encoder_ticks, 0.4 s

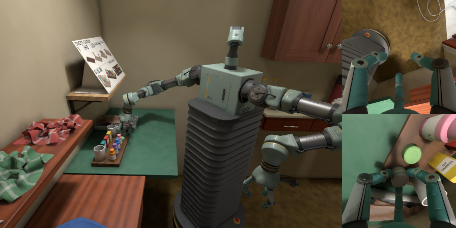R joints 39 59 -45 102 88 -106 99, 482 -420 854, 18 -12 -98, 82 -53 22, 34, tips 0 -25 147, 23 13 146, -21 12 146. L joints 23 97 -51 138 95 -79 -50, 245 416 905, 0 0 -100, 50 87 0, 60, tips 0 38 146, 33 -19 146, -33 -19 146. Torso joints 410. Base. Camera 857 648 1511, -52 -74 -43, -82 57 4
2486,2716,1532,3206,3047,847,3169,34,0,-25,147,23,13,146,-21,12,146,2305,3147,1469,3617,3127,1150,1479,60,0,38,146,33,-19,146,-33,-19,146,410,0,0,2048

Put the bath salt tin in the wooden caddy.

2486,2716,1532,3206,3046,848,3169,45,0,-31,147,28,16,146,-26,15,147,2305,3147,1469,3617,3127,1150,1479,60,0,38,146,33,-19,146,-33,-19,146,410,0,0,2048
